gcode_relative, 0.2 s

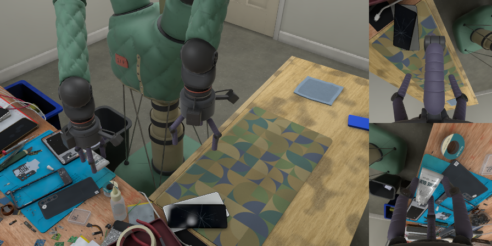R 538 237 58, -1 0 -100, 57 82 0, 54. L 371 485 179, 0 0 -100, 0 -100 0, 102. Camera 887 899 790, -57 -51 -64, -66 75 0

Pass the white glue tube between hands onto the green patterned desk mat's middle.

T1 G91 G1 X0.3 Y-2.1 Z5.8 A1.8 B2.4 C-2.0 S52.9
